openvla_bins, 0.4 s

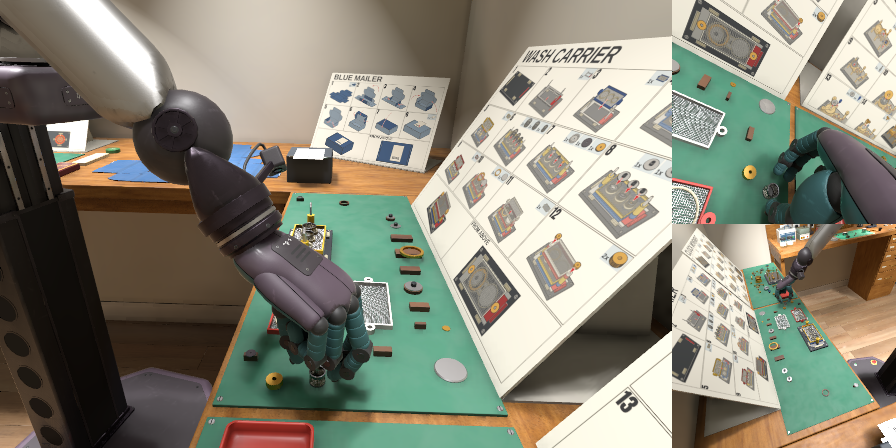R -18 131 377, -3 92 39, 95 15 -28, 26, tips 15 26 125, 24 67 125, 7 68 125, -10 40 66, -21 39 59. Base. Camera 1186, 3 -92 -39

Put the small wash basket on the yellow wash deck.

127 135 131 128 128 128 70 128 128 128 128 128 128 128 128 128 128 128 128 128 128 128 128 128 128
